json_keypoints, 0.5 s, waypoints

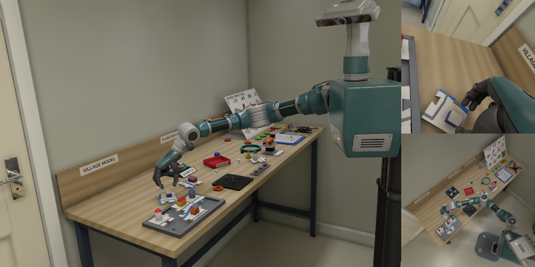R 709 -125 59, 0 0 -100, 93 37 0, 34, tips 15 23 124, 24 71 125, 6 71 125, -10 40 66, -21 39 59. Base. Camera 368 1094 582, 15 -96 -25, -99 -14 -7
{"arm": {"points": [708.8, -125.7, 178.7, 683.5, -135.3, 58.7, 733.5, -115.5, 58.6], "thumb": [15.3, 22.6, 124.1], "index": [23.7, 71.3, 125.2], "middle": [5.8, 71.5, 125.3], "ring": [-9.7, 40.4, 65.9], "little": [-21.2, 39.2, 59.4]}, "base": [0.0, 0.0, 0.000]}

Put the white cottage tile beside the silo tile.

{"arm": {"points": [709.3, -119.3, 146.0, 690.4, -126.3, 26.0, 727.5, -111.6, 25.9], "thumb": [15.4, 29.5, 124.0], "index": [23.7, 60.8, 125.2], "middle": [6.8, 64.2, 125.1], "ring": [-9.7, 40.4, 66.5], "little": [-20.9, 39.2, 59.5]}, "base": [-0.4, 0.0, 0.000]}
